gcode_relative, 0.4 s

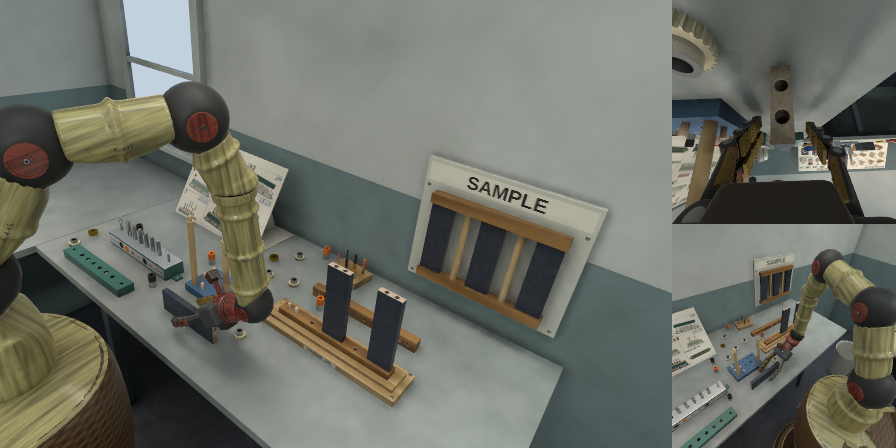R 436 -26 39, 15 81 -57, -98 18 0, 70. Base. Camera -219 -688 812, 80 35 -48, 44 -89 9

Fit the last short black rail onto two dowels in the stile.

G91 G1 X-0.5 Y0.2 Z-0.4 A-0.1 B-0.3 C0.0 S28.1
